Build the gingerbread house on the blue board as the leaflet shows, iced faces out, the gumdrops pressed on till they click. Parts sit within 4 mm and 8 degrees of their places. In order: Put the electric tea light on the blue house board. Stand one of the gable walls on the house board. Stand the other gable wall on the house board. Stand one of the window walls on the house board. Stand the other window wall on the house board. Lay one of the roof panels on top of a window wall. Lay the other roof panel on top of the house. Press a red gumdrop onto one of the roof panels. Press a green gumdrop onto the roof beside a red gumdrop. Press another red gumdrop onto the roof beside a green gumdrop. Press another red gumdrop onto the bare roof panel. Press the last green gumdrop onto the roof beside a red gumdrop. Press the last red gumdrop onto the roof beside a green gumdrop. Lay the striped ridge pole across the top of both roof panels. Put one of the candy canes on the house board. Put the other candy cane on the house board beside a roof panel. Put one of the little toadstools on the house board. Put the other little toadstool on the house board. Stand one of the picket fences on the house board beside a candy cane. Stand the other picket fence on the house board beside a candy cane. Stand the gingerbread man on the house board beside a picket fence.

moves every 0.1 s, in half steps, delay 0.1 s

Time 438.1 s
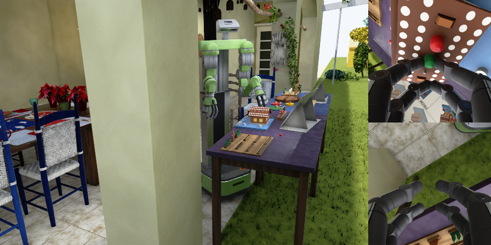C516 R543627738500600500585500552016t518484646i518516647m482516647r482484646e551586812 L655625795514577437511562578012t518514645i518486646m482496646r482508646e636612902

L506484514t500502500i500499500m500498500r500502500
L508478518t500506501i500495500m500493500r500507500
L508478518i500495501m500487500r500510500
L506484512i500497501m500488500r500509500
Lt500501501i500499501m500491500
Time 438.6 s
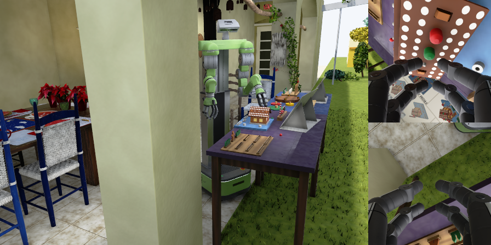C516 R543627738500600500585500552016t518484646i518516647m482516647r482484646e551586812 L657622798514577437511562578022t518519645i518482645m482489646r482514646e636612903

Lr500503501
hold
B500500501
B501496508
B503489520
